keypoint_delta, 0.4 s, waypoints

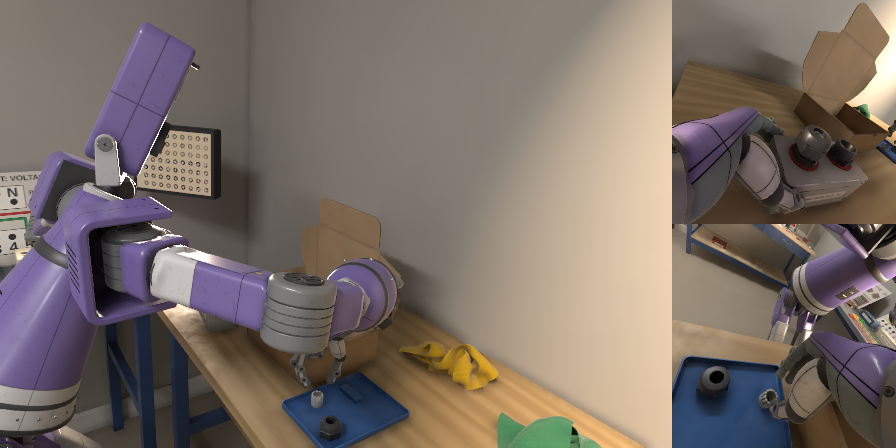R 1 561 821, 0 100 0, -99 0 -10, 31, tips 14 24 124, 23 70 126, 6 70 125, -10 40 66. L -301 581 1213, 37 54 -75, -90 1 -44, 70, tips 15 -4 124, 24 -89 126, 6 -89 125, -10 -43 55. Base. Camera 626, 2 29 96, 100 -6 0

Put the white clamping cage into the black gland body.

R501535500495500500504500501t500500500i500500500m500499500r500500499 L500500500513500507487501494t503469497i499515500m499516498r500500500 B500500500
